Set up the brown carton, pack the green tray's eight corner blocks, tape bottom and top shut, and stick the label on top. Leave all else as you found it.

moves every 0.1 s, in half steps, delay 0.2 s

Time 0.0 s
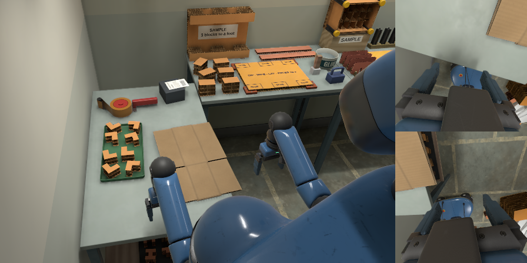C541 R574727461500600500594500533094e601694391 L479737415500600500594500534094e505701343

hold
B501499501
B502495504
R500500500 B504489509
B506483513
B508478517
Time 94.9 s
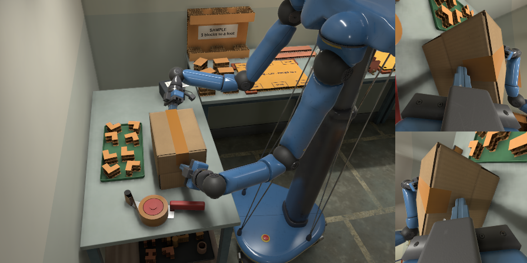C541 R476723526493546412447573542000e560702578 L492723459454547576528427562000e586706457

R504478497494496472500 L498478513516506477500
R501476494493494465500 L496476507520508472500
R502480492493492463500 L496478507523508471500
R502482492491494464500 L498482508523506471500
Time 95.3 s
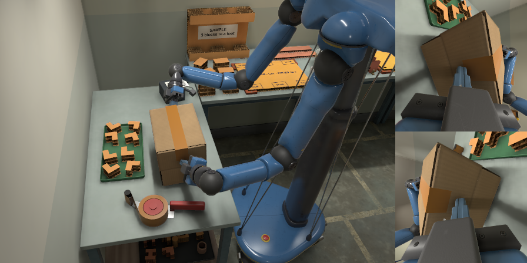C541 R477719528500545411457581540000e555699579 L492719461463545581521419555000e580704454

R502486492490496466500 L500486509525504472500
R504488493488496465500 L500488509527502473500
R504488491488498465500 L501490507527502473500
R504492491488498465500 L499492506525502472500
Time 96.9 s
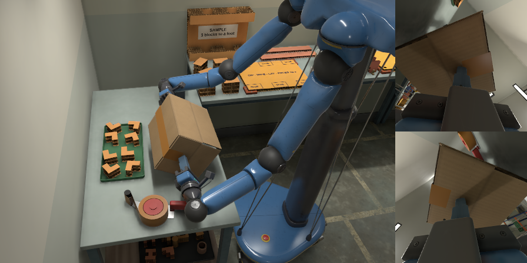C541 R477716527517494402553585505000e541690581 L491716462475494597450415481000e572700448

R503508495490514466500 L501508507522486473500
R504506495492514467500 L502506505522486473500
R503506495493514468500 L502506505519486474500
R503506495493516468500 L499506506519486474500
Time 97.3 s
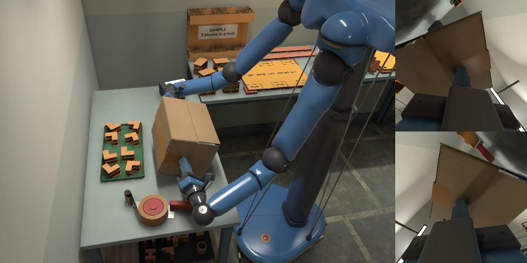C541 R477718528505484401573568493000e548695581 L491718462463485592437432463000e578703451

R503506495494516466500 L499506506519486471500
R503506495496514467500 L502506505517484470500
R503506495498514468500 L502506505517484470500
R503506495501516467500 L499506506515486469500
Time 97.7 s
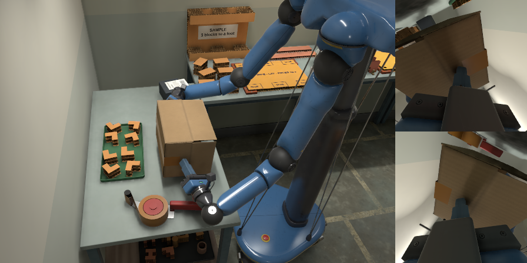C541 R477719528489482402586548482000e558701580 L492719462449482584430452447000e586706456

R504506495501516467500 L499508506512486470500
R503506495501514467500 L502508505512486470500
R503508495503514466500 L502506505511486468500
R503508495505512467500 L499506506510486467500
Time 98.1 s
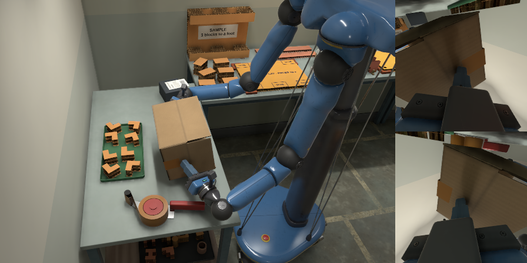C541 R477721528474486404592525471000e570705579 L492721462436486576428475435000e594708462

R503506495505512467500 L499506506510488467500
R503506495505510467500 L499508506510490467500
R503506495508510466500 L500508504508490466500
R501508494508508466500 L500508504506492465500
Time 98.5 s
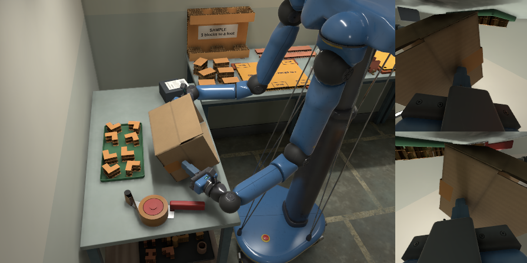C541 R477723529462498407592503462000e578707578 L492723461427498568432497427000e601709466

R504508493508506466500 L499506506508494466500
R503508495509504464500 L499510506508496466500
R501510494509502464500 L499512506507498463500
R501512494509500464500 L499512506507500463500
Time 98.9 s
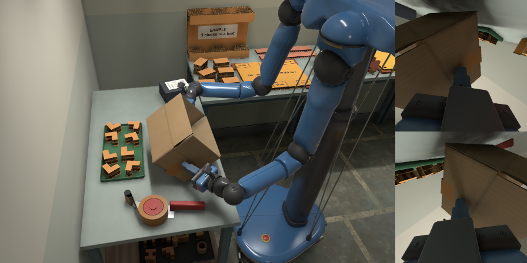C541 R477725529458515411588482456000e581708578 L492725461424514563439519423000e603709468

R501512494507500463500 L499512506509500464500
R502512492506498465500 L499512506509502464500
R502514492506496465500 L499514506510504465500
R501514494504496464500 L499514506512506466500
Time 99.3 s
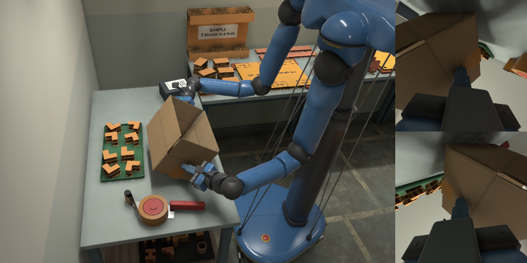C541 R477728529463531412579462453000e578707578 L492728461429531564448538424000e600709466

R501514494502494463500 L498514508512506466500
R502518492502492463500 L496518507512506466500
R504524493502492463500 L498524508514508467500
R502528492498492463500 L499528506516508468500
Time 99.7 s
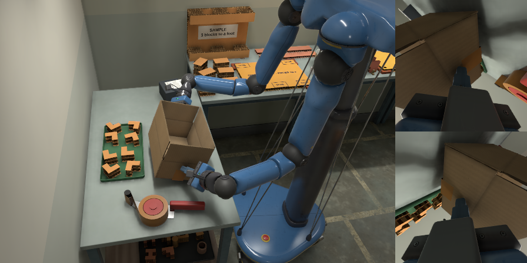C541 R477731529476542413568443454000e570705578 L492731461441542569458557429000e594708462

R502528492497492465500 L499528506517508470500
R504526493499496479500 L498526508511506481500
R503524495 L499524506
R503518495 L501518507
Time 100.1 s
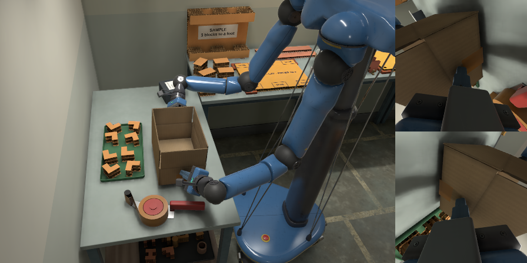C541 R477737528491546412554428457000e562702578 L492737461455546576470572438000e586707458

R503510495 L501512507
R503506499 L501506503
R501504503 L504506497
R498502513501498498500 L504502487
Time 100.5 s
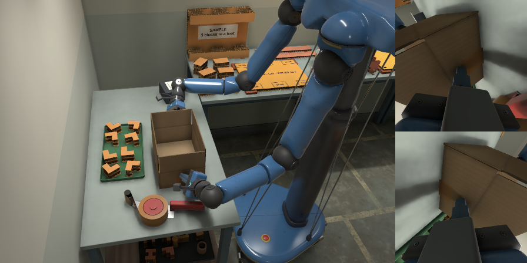C541 R477740528491546412553427457000e561702578 L492740461455546577470573439000e586706457

R495490524 L505490476
R493472532 L507472468
R494460535 L508460466
R495472524 L506470478
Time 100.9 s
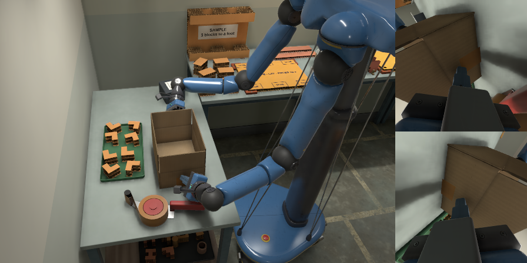C541 R476739532492547412553427457000e560701580 L493739458456546577470573439000e585706456

R498490508 L504490493
hold
hold
R510496543507510495540 L500494500492506512500
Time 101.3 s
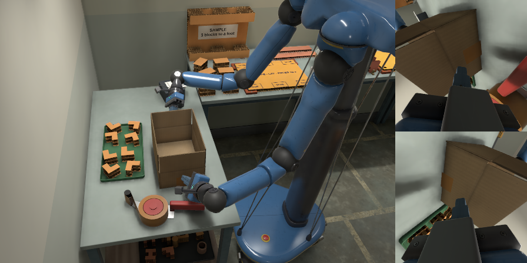C541 R475734536492547412553427457000e559701581 L494734454456546577470573439000e585706455

R521494588516518490540 L500486500484514523500
R527494604521522488540 L502484501482518527500
R525492604521522488540 L502484501481518529500
R523494603520522487540 L500486500481516529500
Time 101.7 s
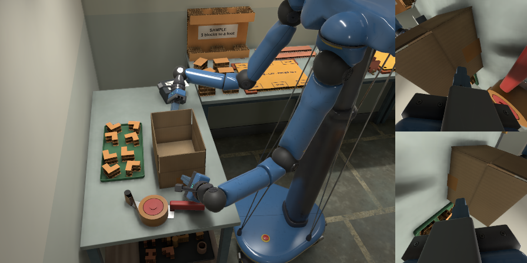C541 R478734548487554417545429447000e566704584 L493733453456547576458564436000e585706455

R523496603520522486500 L500486500482516527500
R525494604522522486500 L500486500482516527500
R527494604522522486500 L500486500482516527500
R527494604521522488500 L500486500482518527500
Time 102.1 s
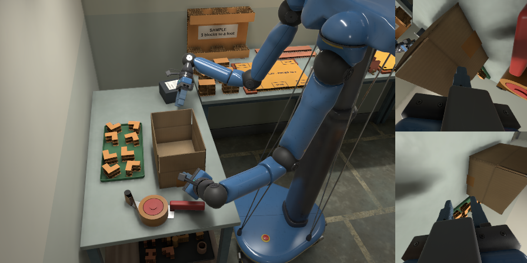C541 R483732571480568429528435429045e570705587 L494729453455548576438544435000e585706455

R527492604521522488500 L500484500482518527500
R526492606521522488500 L500486500482516527500
R524494605521522488500 L500486500481516526500
R524494605524524492500 L500484500481518526500
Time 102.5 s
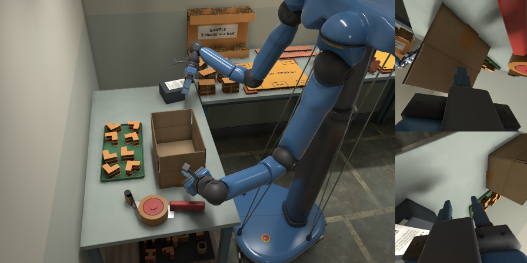C541 R489730594475580445509446417045e572705591 L494726453455549575423520440000e585706455

R525492604524526496500 L500486500482518527500
R526490606524526496500 L500486500482518527500
R526490606525526494500 L501486498482518527500
R526492606524524492500 L500484500482518527500
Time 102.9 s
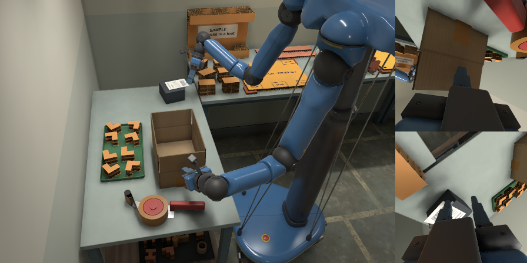C541 R495729618471589465490460409045e573704595 L493723454455551573413495450000e585706455

R527492609523522489500 L500484500481518526500
R528490607522522486500 L500486500481518524500
R530490606522522486500 L500486500483518525500
R531490604520522483500 L500486500482518527500
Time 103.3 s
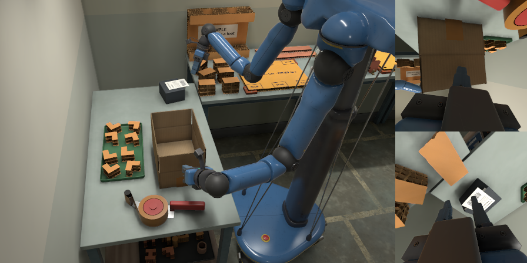C541 R501727641473595486471478407045e571702602 L494720453454552572411471465000e585706455

R531490604518522482500 L500486500481518526500
R531490604514520480500 L500486500481518524500
R529490596512518479500 L500486500481518524500
R518492560509512487500 L500486500481518526500
